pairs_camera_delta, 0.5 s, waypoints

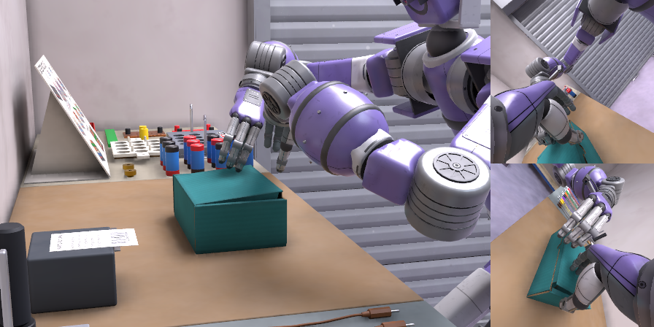R -15 -5 1342, -35 93 12, -2 12 -99, 60, tips 15 10 125, 21 85 126, 4 84 125, -13 85 122. L 65 -16 1272, -13 79 60, -9 59 -80, 42, tips 15 -18 125, 21 -75 126, 4 -74 126, -12 -75 122. Base. Camera 1197, -1 -98 -21

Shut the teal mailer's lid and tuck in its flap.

R: position x=+4 y=+10 z=+3 rotation rx=+5.7 ry=-0.5 rz=+1.3 grip=-2 index index_x=+0 index_y=-3 index_z=-1 middle middle_x=+0 middle_y=+0 middle_z=+0 ring ring_x=+0 ring_y=+0 ring_z=+0 | L: position x=-20 y=+11 z=-114 rotation rx=-0.5 ry=-6.6 rz=-4.5 grip=-15 thumb thumb_x=+0 thumb_y=-5 thumb_z=+0 index index_x=+0 index_y=+4 index_z=+0 middle middle_x=+0 middle_y=+3 middle_z=+0 ring ring_x=+0 ring_y=+2 ring_z=+0 | base forward=+0 left=+0 turn_left=+0.0
